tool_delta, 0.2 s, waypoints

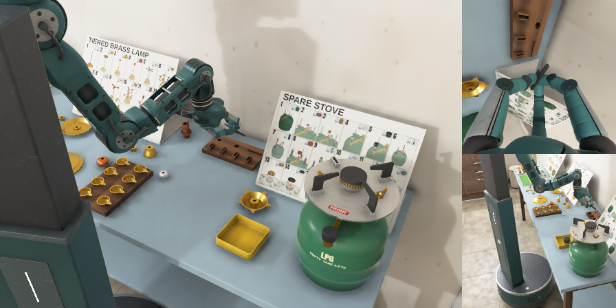R 6 764 1138, 57 71 41, 55 -70 45, 2, tips 0 -13 153, 7 4 152, -7 4 151. Base. Camera 928, 0 61 80, 100 0 0

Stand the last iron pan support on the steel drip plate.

R474514490493497532498t500514493i493489494m507491495 B500500500
